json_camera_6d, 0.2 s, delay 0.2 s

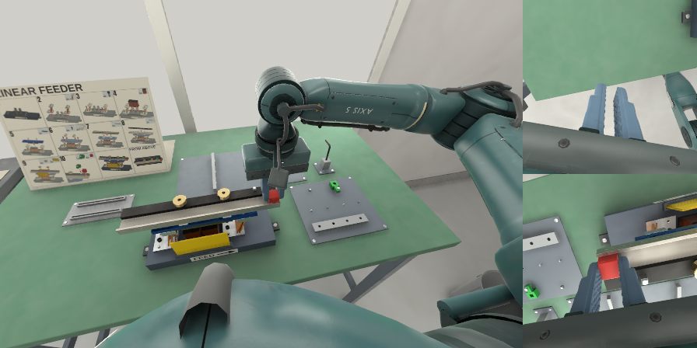R 25 40 422, 0 70 71, -98 15 -14, 21. L -462 83 274, 0 71 71, 97 17 -17, 11. Base. Head -11 45. Camera 488, 0 -71 -71
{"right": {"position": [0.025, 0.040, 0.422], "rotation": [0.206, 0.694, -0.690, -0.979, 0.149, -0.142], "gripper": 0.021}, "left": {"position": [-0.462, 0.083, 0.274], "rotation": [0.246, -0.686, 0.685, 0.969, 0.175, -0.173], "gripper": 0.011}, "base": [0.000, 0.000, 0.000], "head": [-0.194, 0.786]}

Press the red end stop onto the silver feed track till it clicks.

{"right": {"position": [0.025, 0.039, 0.421], "rotation": [0.206, 0.695, -0.689, -0.979, 0.150, -0.141], "gripper": 0.036}, "left": {"position": [-0.462, 0.083, 0.274], "rotation": [0.246, -0.686, 0.685, 0.969, 0.175, -0.173], "gripper": 0.011}, "base": [0.000, 0.000, 0.000], "head": [-0.194, 0.786]}
